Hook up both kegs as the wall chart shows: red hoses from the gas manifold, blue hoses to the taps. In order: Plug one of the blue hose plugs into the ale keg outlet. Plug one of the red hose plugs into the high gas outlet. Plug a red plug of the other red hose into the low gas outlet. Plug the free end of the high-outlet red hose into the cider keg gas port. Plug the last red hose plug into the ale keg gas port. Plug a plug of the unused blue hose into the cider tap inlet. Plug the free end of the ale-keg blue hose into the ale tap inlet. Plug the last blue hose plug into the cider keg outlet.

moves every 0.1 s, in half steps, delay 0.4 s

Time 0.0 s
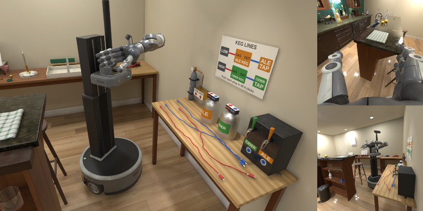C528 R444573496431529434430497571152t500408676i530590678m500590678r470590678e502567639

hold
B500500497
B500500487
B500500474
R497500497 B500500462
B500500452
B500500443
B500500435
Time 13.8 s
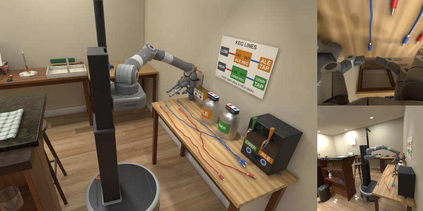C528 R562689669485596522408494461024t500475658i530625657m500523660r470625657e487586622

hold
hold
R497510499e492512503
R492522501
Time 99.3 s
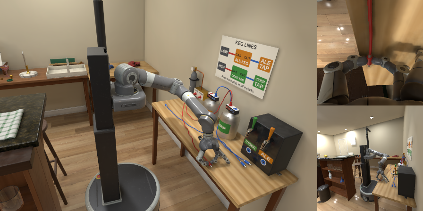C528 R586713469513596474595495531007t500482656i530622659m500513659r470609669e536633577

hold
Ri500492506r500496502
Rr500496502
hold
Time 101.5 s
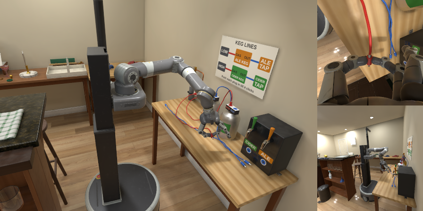C528 R591677496528596497596472500007t500482657i530595676m500513659r470593677e536596588

R513434576526522484500t500519488m500470478e449426523
R513432576526522484500t500516490i500498501m500474482r500499501e443436525
R512432574526522484500t500513492i500495502m500478486r500496502e439438524
R512432574526522484500t500510495m500483490e433440522
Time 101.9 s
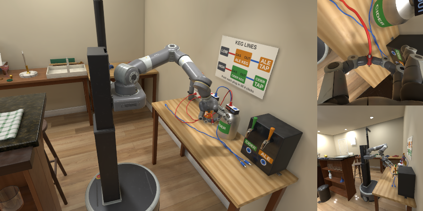C528 R594661513540591509590462477007t500482657i530594677m500513659r470594677e528578594

R514432574526520484500t500509495i500498500m500485491r500498500e429440521
R514432576524520483500t500510495i500502499m500483490r500501499e420420503
R513432576524522483500e410398486
R510432575526522484500t500511493i500503499m500481488r500503499e406394470
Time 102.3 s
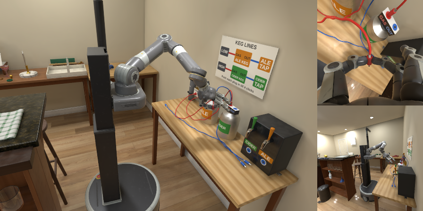C528 R597646530554582518579459454007t500482657i530592678m500513659r470592678e515563600

R512434574526522484500t500514492i500502499m500478486e409402459
R512440574524522485500t500516490m500475483r500502499e413414453
R513446576524522483500t500518489m500472480e424430453
R513464576526522482500t500520487i500501500m500469477e442458470
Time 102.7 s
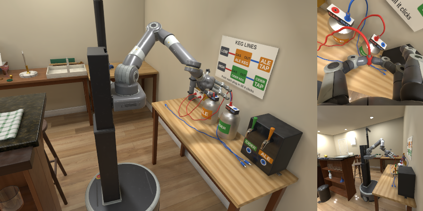C528 R600632545565572522566460436008t500482657i530592677m500513660r470591677e497545601

R512484574526522482500t500517489m500472480e461488497
R512508574524522483500t500519487m500469477e475522532
R512526574524522485500t500520487m500468476e482558568
R512538574524522483500e479590595
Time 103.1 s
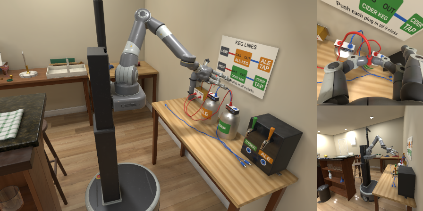C528 R603617564579557522546468417007t500482657i530594676m500513659r470594676e478526591

R512546574523522481500e474610599
R513548572524520483500e476606581
R513550565522518484500e479604567
R513552553517516488500
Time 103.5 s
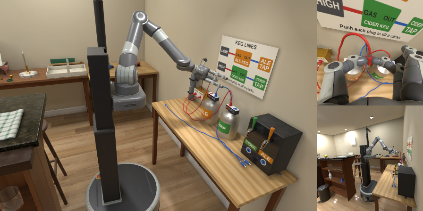C528 R606620580588544517528481406007t500482657i530595677m500513659r470594676e472529597

R513552542514512491500
R512544528508508493500
R512534515e504548518
R507526508t500518489i500498500m500471480r500499501e514514503
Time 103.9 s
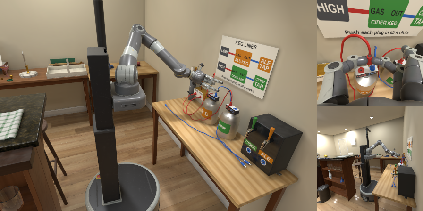C528 R609630595594531510512495401007t500482657i530594677m500513659r470594676e467551614

R504516501t500515491i500495502m500475484r500494502e515500499
R503506501t500511493i500493503m500480488r500492503e508498499
R500500500502500499500t500509495i500496502m500484491r500496502e504498499
R500500500i500501500r500502500
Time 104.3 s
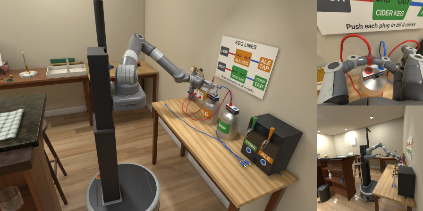C528 R612639601596527506507499400007t500482657i530594677m500513659r470594676e466567622

Ri500504498r500504498
Ri500504498r500504498
hold
hold
